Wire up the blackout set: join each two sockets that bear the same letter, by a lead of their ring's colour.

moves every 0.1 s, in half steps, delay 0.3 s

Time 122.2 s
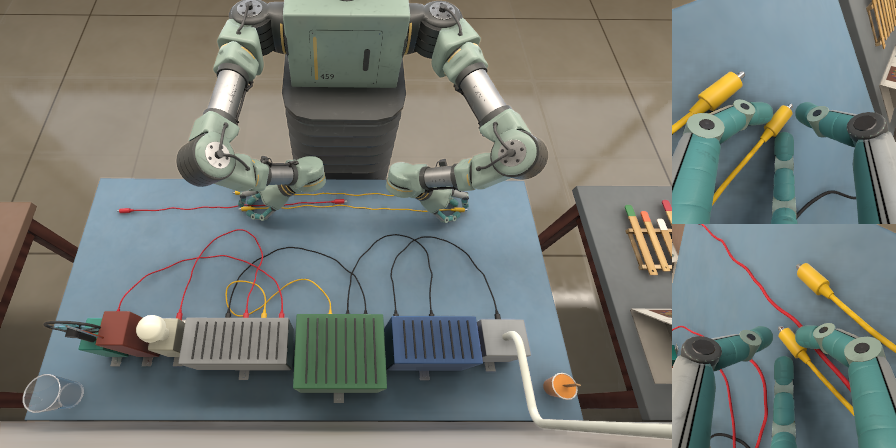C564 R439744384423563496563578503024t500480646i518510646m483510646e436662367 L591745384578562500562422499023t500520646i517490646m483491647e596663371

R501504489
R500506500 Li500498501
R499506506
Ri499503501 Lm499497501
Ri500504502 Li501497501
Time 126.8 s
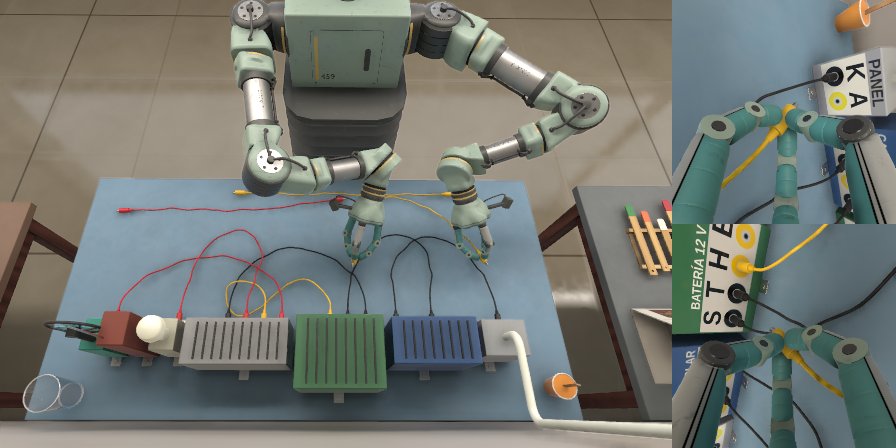C564 R521729338482564425524577559007t500491645i512503645m488505646e464675367 L594728338530562427523422442008t500510644i512496646m487496646e635659402

R605518425498470475500 L493518424497544503500
R575520427498482475500 L492522426497532503500
R541522431501492478500 L494522431499520502500m513503494
R513520442500500485500m511496494 L495520443t500498500
R499514460 L497512459500502500500
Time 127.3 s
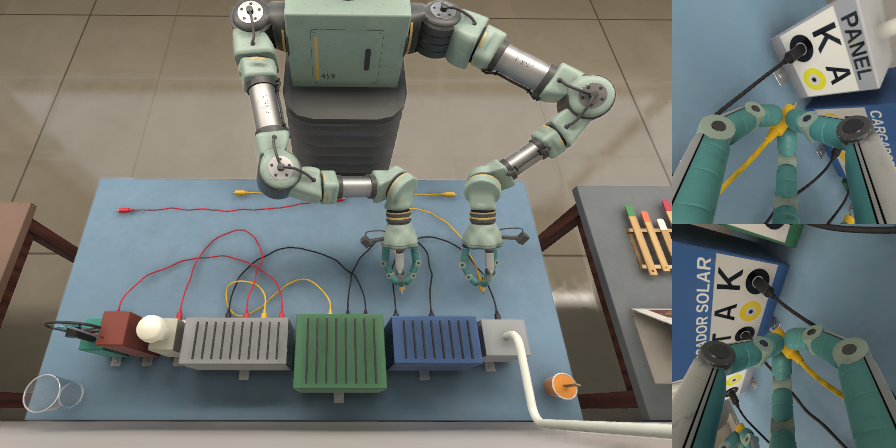C564 R547733321512562422520575563007t500491645i512503645m488505646e471679370 L593732321502560420501420440008t500510645i512496646m487496646e638659405

R497506479 L496506476
R497502492m511496495 Lt500498499
hold
Lm513503493
hold
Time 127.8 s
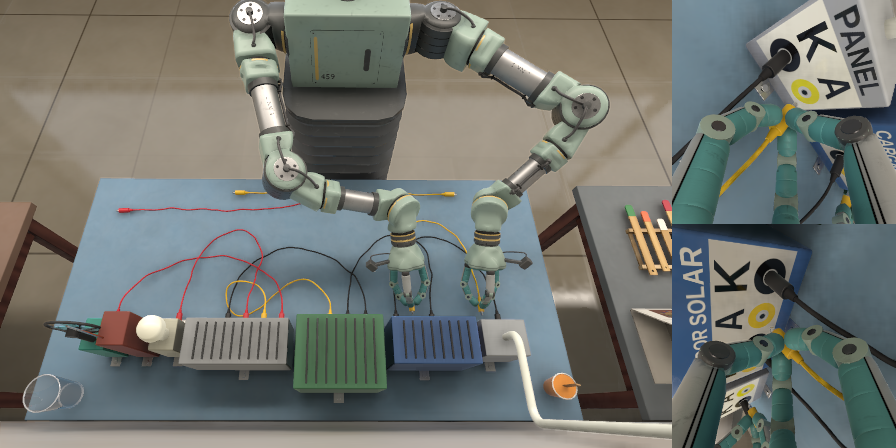C564 R549736312515561423525573563007t500492645i512502645m488505646e473680370 L592736311499560420499420440008t500510645i512496646m487496646e634661400

hold
hold
hold
R497496503
Li487502494
hold
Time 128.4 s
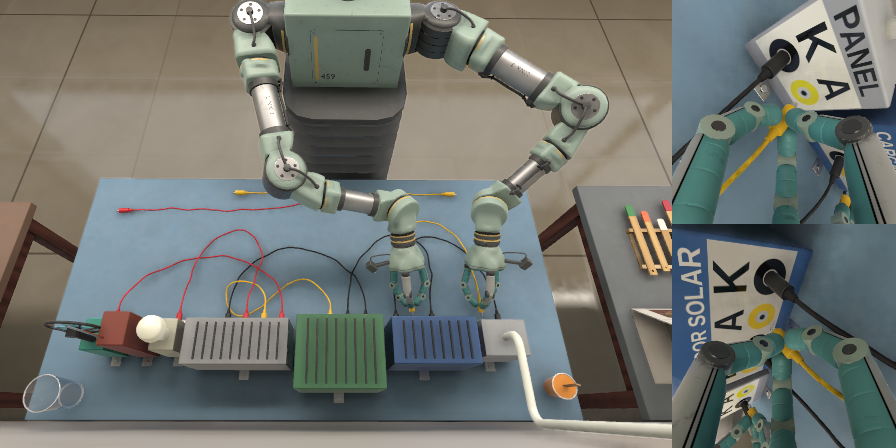C564 R548736312516561423525573563007t500492645i512503645m487505646e473680370 L593736311499560420499420440008t500510645i512496646m487496645e634661400

R497496503
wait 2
R502498495 L494500495
R504500486499500497500 L492502488497500501500
R505500480 L492504479i487503494
R501500478 L495500478
R500498480 L495498478
R499496482 L497496483
